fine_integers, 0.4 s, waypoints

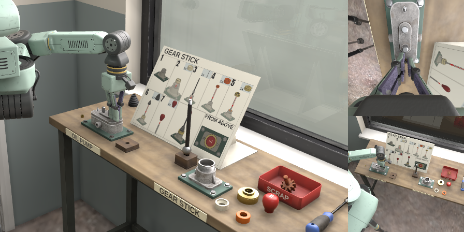R 575 51 73, 0 0 -100, 99 15 0, 6. Base. Camera -100 -1219 700, 53 75 -40, 82 -56 5
57511,5068,7325,-20419,-23843,-54,627,0,0,0

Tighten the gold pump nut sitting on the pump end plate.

57501,5109,7327,-15806,-27121,-36,2127,-6,36,1
